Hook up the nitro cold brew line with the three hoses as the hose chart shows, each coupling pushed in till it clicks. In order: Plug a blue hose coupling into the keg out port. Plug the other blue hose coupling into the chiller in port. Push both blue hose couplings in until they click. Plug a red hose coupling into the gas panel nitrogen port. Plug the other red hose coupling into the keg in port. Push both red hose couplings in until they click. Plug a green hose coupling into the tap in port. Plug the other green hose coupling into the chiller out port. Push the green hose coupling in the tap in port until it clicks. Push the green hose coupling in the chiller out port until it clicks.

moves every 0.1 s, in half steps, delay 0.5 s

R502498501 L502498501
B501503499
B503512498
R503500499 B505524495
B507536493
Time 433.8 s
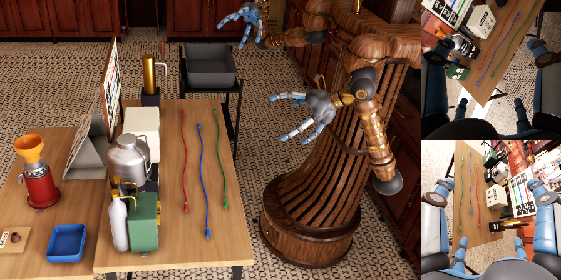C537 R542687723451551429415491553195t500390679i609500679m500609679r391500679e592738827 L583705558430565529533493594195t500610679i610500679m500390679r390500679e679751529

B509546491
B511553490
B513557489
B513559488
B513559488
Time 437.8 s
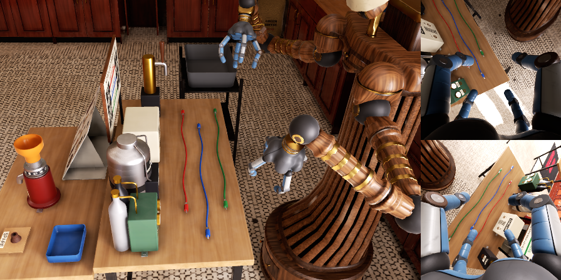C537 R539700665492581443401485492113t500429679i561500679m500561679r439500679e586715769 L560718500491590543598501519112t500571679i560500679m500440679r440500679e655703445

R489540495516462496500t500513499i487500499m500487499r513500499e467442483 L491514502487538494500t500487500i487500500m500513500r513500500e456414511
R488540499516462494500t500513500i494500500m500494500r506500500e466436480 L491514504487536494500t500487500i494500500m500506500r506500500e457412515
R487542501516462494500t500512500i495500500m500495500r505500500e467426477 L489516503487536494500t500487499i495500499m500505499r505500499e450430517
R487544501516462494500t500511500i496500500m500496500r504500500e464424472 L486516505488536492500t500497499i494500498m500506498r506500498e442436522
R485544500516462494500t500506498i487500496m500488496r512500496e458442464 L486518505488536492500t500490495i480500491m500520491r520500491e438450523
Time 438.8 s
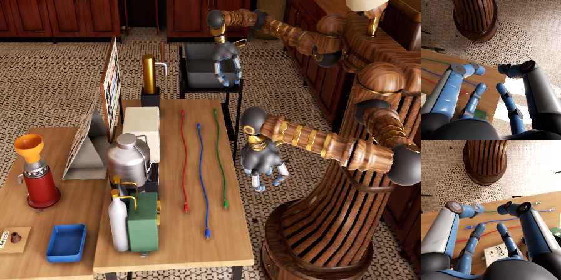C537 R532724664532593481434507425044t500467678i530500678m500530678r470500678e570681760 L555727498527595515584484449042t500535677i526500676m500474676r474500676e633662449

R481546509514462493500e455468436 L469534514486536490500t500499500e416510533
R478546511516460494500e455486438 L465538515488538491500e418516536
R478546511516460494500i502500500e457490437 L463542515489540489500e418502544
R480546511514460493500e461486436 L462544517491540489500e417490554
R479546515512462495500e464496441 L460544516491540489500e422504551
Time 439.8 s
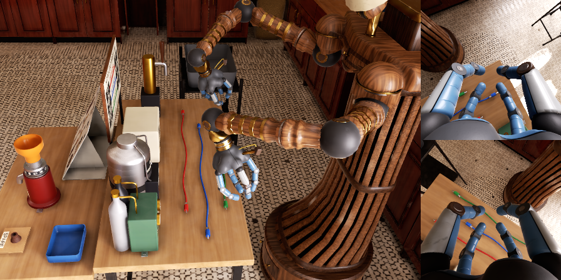C537 R521750670541584535506536407044t500468679i531500679m500531679r469500679e548662730 L537747502541586469524457413044t500532679i531500679m500468679r469500679e592658468

R474546514511462497500 L461554506494540490500e452540539
R472546513511464499500 L466554501492540490500e457538538
R470546511511464499500 L469552498492542492500e464534534
R470546511511464499500 L471552494490542491500e469532531
R470546511511464499500 L473550493489540493500e471530530
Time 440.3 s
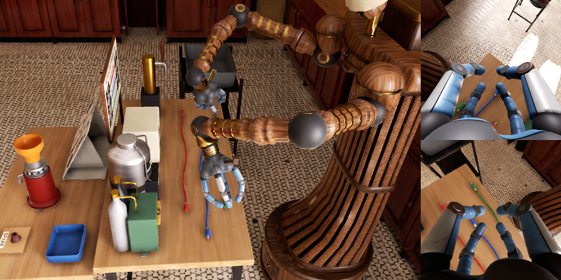C537 R513763675529577557539545420044t500468679i532500679m500531679r469500679e541665717 L525762504535578449484451414044t500532679i531500679m500468679r469500679e575663481

R471544509510468501500 L480544490489538493500
R474538505510472501500 L486536490489534495500e487534511
R480530505508478502500 L490528491492526498500
R487520501506484502500 L496518493494516498500
R496510501 L499506498496508499500
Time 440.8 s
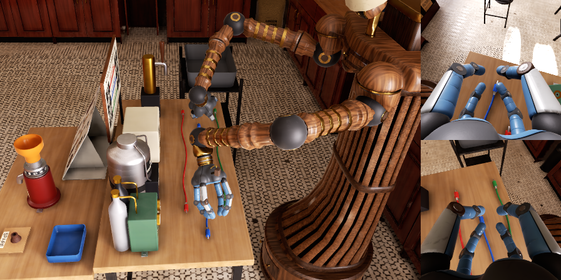C537 R503776679509569572565550443044t500468679i532500679m500531679r469500679e537671708 L515776502520570432449448432044t500532679i531500679m500468679r469500679e566671490

R499504502499496502500 L502502501498504501500
L502500501499502502500
hold
hold
hold
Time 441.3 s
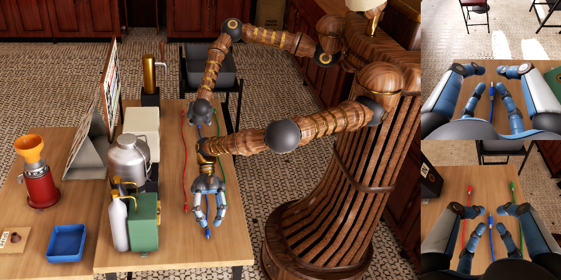C537 R497783680496564577574554459044t500468679i532500679m500531679r469500679e535676703 L511783500508564424434447448044t500532679i531500679m500468679r469500679e564675492

hold
R504498501 L504496501
hold
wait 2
R504518509500502500500 L501518511
R505540518 L499538520500502500500
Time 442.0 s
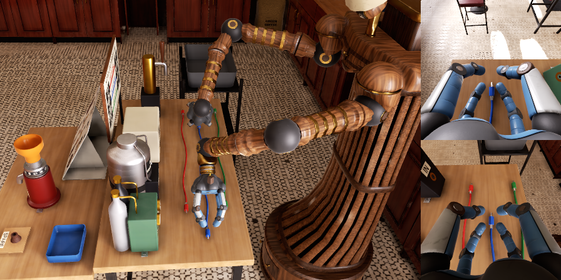C537 R497783680495564576574554459044t500468679i532500679m500531679r469500679e535675703 L511783500507564424434446448044t500532679i531500679m500468679r469500679e564675492

R504548522500502500500e496538499 L498546522
R503546519500504500500e496532493 L499542520500502500500
R505538512e497530495 L501536513
R506530502e499528498 L501530504
R502522501e498520493 L502524501
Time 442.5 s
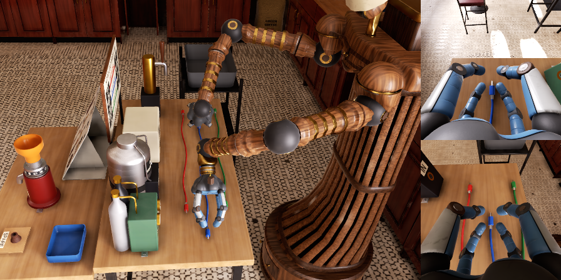C537 R497787682496564577573554459044t500468679i532500679m500531679r469500679e535679704 L511787502507564424433446449044t500532679i531500679m500468679r469500679e562679493

R502518501t500503500i498500500m500497500r503500500 L504518501t500497500i497500500m500503500r503500500
R502512501t500508500i492500500m499492500r508501500 L502510501t500492500i491500500m500508500r508500500
R502512501t500512500i488500500m498489501r510502501 L502508501t500488500i487500499m499511500r511499500
R501508502t500511500i488500500m498491501r509502501 L500506500t500493500i494500499m498505500r504498500
R501504502t500501499i498500498m497499499r501503499 Lt500498498i495500497m498503498r504498498
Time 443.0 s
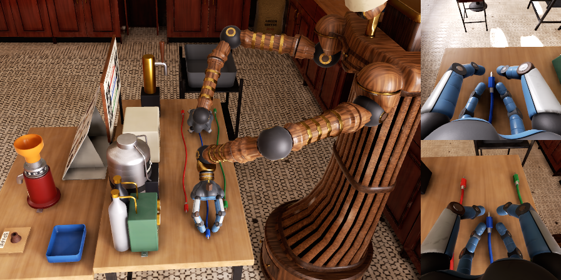C537 R498797684497564577573554457043t500468679i532500679m501531679r470499678e534685703 L511797504506564424433446449043t500532679i531500679m500469679r469500679e560687496

Rt500500497i497500496m497497496r503504496 Lt500498497i493500496m497506496r506498496
Rt500502496i495500495m496493494r507504494 L502500499t500496497i491500495m497509495r509498495
R501498502 L502496499
R502492501r506504497 L502490501i497500498
R502474494i499500499 L502472509
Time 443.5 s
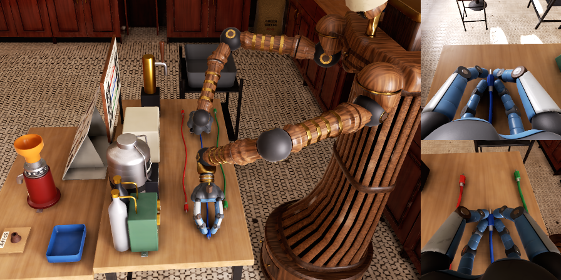C537 R498799684497564577573554457020t500480679i520500679m504520679r480496679e534686703 L511799505506565424433446449023t500521678i521500678m503478678r479502678e560688496

R504454486 L502454515
R504444485 L502444517r506496497e495468509
R502446484 L502446517e494464513
R501466490 L499464512e495480511
R501486496m496494497 L500484506m496506497e496498507
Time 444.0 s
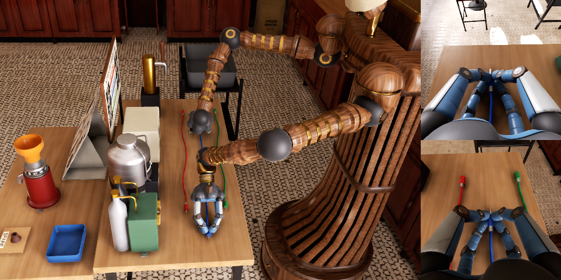C537 R498797684497564577573554457017t500482675i515500674m504519676r481496676e534685703 L511797505506564424433446449017t500517675i512500673m504480676r481504676e560686496

R501494498 Le497508503
hold
L502498499
hold
hold
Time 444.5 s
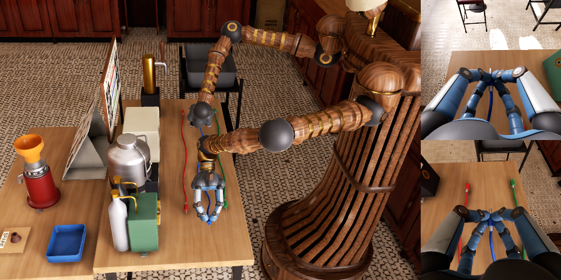C537 R498787680497564577573554457017t500482675i515500673m504519676r481496676e535678703 L510786508506565424433446449017t500517675i512500673m504481676r481504676e560679497

hold
hold
R502498501
hold
hold
hold
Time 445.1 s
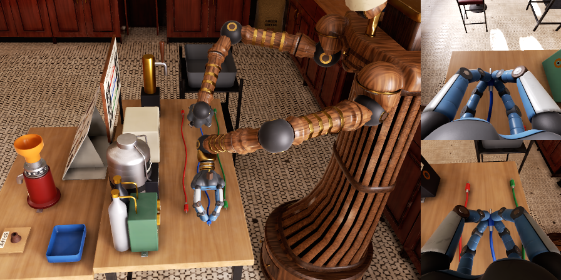C537 R498786680497564577573554457017t500482675i515500673m504519676r481496676e535678703 L510786508506564424433446449017t500517675i512500673m504481676r481504676e560679497

hold
R503490503500492500500 L502490501500508500500
R503480505500482500500 L502480501500516500500
R503468505498474501500 L504468501502524501500
R503460505498468501500 L503460503502530501500
R505458503500466500500e513446512 L505458505500534500500
R504458501502464501500 L503460511500534500500e517452492
R502460499502464501500 L503462513500534500500
R505462497502466501500e517472529 L502462517498534501500e519474482
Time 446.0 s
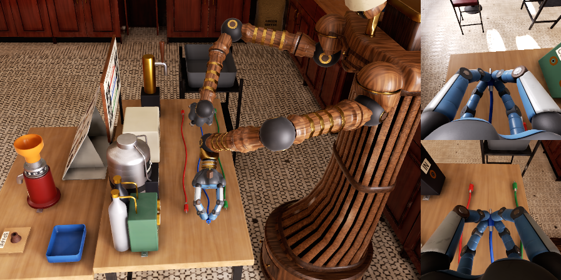C537 R497783681488565575577554466017t500482675i515500673m504519676r481496676e536673705 L510782508498565424427447457017t500517675i512500673m504481676r481504676e562674494

R505460495502466501500e516488540 L504462524498532501500e521492477
R504462493503466503500e518484534 L503462528495532503500e515488481
R503464490505464503500e515484529 L500464531495534505500e514492487
R503466488505464503500e516496533 L498466537495534505500e515500481
R502470486505466505500e516506540 L497468543495532503500e508496494
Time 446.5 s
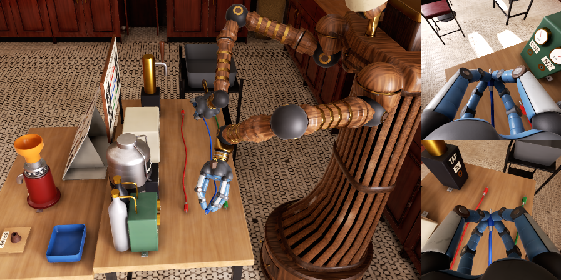C537 R497772680463564568584554495017t500482675i515500673m504519676r481496676e541659711 L509772512473564428418446483017t500517675i512500673m504481676r481504676e568662490

R496474482503466505500e516510542 L491472547495532503500e503488503
R491480479503464505500e518514542 L485478554497534503500e502508494
R486484475501464504500e518514542 L484482558497534503500e501518490
R480488474501464502500e519506538 L479488563499534504500
R476494473499464502500e521508539 L473494567499536502500
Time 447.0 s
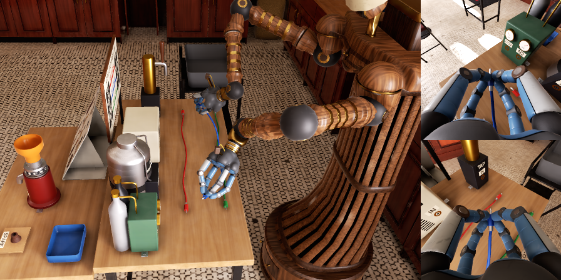C537 R497762676440560554579556525017t500482675i515500673m504519676r481496676e546656721 L508762521450560438418444512017t500517675i512500673m504481676r481504676e573659486

R472502472498464499500e521520543 L468502572500536500500
R469510471498464499500e519516538 L465510575502534499500
R467522468499464498500 L464522579503534497500
R464532465497464495500 L462532579503532495500
R461542467496468491500 L457542575505530491500
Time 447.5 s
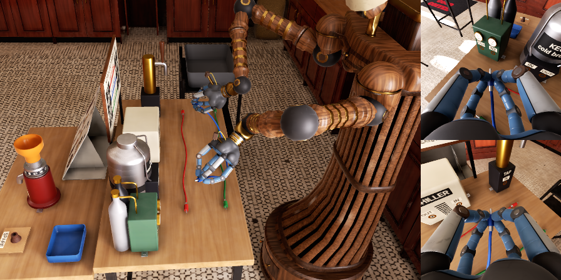C537 R492758668425558531565557550017t500482675i515500673m504519676r481496676e551658732 L501758539431558456428443539017t500517675i512500673m504481676r481504676e572659486

R458552472497472489500 L455552568505528489500
R449560474499476489500 L449560557505524489500
R443566480499480487500 L443564543503518488500
R442562484497486487500 L441562526503512488500
R445556489499492489500 L445554512503508488500
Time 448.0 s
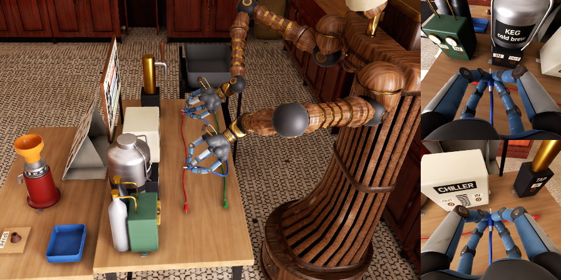C537 R482765659421561506548555568017t500482675i515500673m504519676r481496676e553661738 L489765561424561479440445558017t500517675i512500673m504481676r481504676e566662493

R458542493498496491500 L458540503505504491500
R472526497 L471526498503502495500
R485512500499500498500 L486514496
R496504499501500498500 L497504497
hold
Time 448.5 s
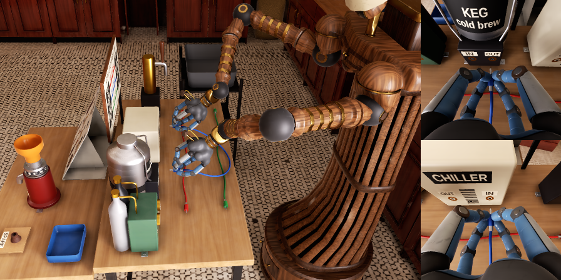C537 R466783653428569494542551575017t500482675i515500673m504519676r481496676e548669733 L473782572429570491443450566017t500517675i512500673m504481676r481504676e559672500

R501500498
hold
hold
hold
hold
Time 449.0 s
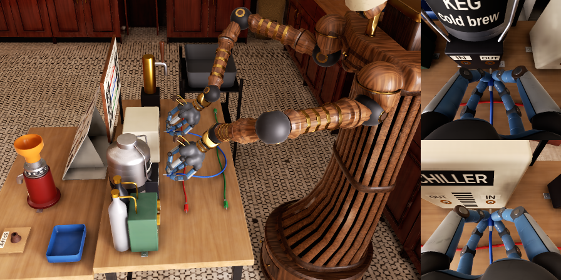C537 R462787652430571494543549575017t500482675i515500673m504519676r481496676e547671731 L469786572431572493443451566017t500517675i512500673m504481676r481504676e558675501

R502496499
hold
hold
R502498499
hold
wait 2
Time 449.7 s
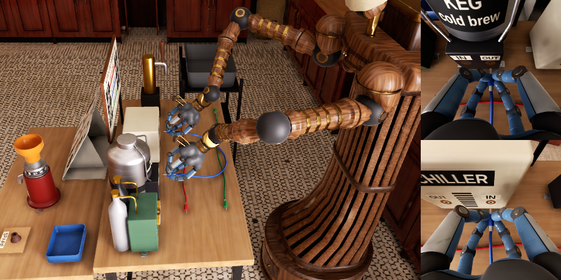C537 R462787652430571493543549575017t500482675i515500673m504519676r481496676e547671730 L469786571431572493443451565017t500517675i512500673m504481676r481504676e558675501

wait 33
L500498500
R496500499499500502500 L494502498499502502500
R488500499499502502500 L491504495499504502500
R484500498 L489504495499504502500
R486498498 L486502496501504502500
R488498499499500502500 L488500497
R490498499 L490498497
R492498500 L494498500
R494498498 L496498501
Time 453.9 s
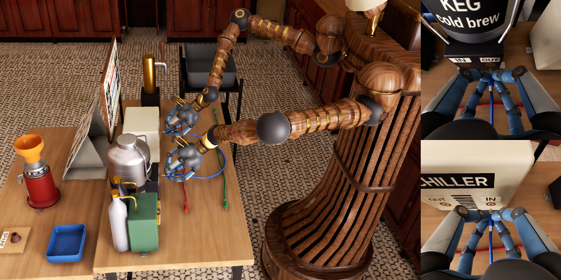C537 R459787652430571494544550575017t500482675i515500673m504519676r481496676e546672729 L467787571430571494445451567017t500517675i512500673m504481676r481504676e558676501

L496498499
hold
R500498500
hold
hold
